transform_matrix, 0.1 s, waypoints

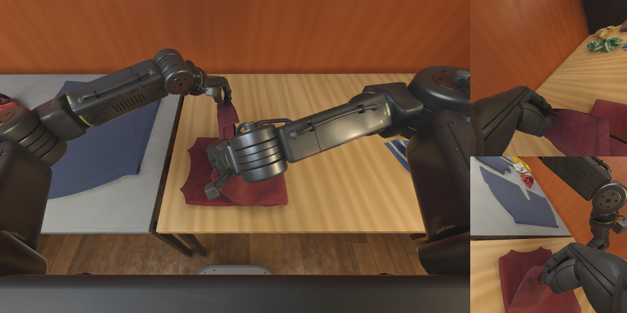R 355 31 967, -1 0 -100, 83 56 0, 0, tips 14 37 103, 18 51 106, 2 48 105, -11 45 103, -23 44 92. L 584 30 967, 0 -25 -97, -88 47 -12, 0, tips 16 -40 101, 18 -52 106, 6 -49 106, -11 -43 102, -23 -45 92. Base. Head 0 56. Camera 125 -2 1370, 55 0 -83, 0 -100 0
right matrix: -0.564 0.826 -0.006 0.355 0.826 0.564 0.003 0.031 0.006 -0.003 -1.000 0.967; gripper: 0.000; thumb: 0.014 0.037 0.103; index: 0.018 0.051 0.106; middle: 0.002 0.048 0.105; ring: -0.011 0.045 0.103; little: -0.023 0.044 0.092
left matrix: -0.481 -0.876 -0.001 0.584 -0.849 0.466 -0.250 0.030 0.220 -0.120 -0.968 0.967; gripper: 0.000; thumb: 0.016 -0.040 0.101; index: 0.018 -0.052 0.106; middle: 0.006 -0.049 0.106; ring: -0.011 -0.043 0.102; little: -0.023 -0.045 0.092
base: 0.000 0.000 0.000
head: 0.000 0.979

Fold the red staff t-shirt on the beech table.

right matrix: -0.555 0.832 -0.005 0.355 0.832 0.555 0.001 0.034 0.003 -0.003 -1.000 0.967; thumb: 0.019 0.072 0.078; index: 0.016 0.024 0.093; middle: 0.004 0.037 0.100; ring: -0.011 0.042 0.102
left matrix: -0.481 -0.877 0.001 0.584 -0.849 0.466 -0.248 0.032 0.217 -0.120 -0.969 0.967; thumb: 0.019 -0.071 0.079; index: 0.016 -0.026 0.093; middle: 0.004 -0.035 0.099; little: -0.023 -0.046 0.092
base: 0.000 0.001 0.000
head: 0.001 0.975
